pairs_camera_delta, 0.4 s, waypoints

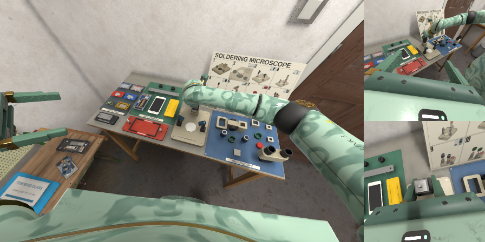R 79 -107 628, 18 -5 98, 96 23 -16, 33. L -305 -20 295, 76 -22 61, 53 75 -40, 110. Base. Camera 1329, 0 -57 -82

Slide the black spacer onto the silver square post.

R: position x=+1 y=+6 z=+10 rotation rx=+0.0 ry=+0.1 rz=+0.0 grip=-10 | L: position x=+0 y=+0 z=+0 | base forward=+0 left=+0 turn_left=+0.0
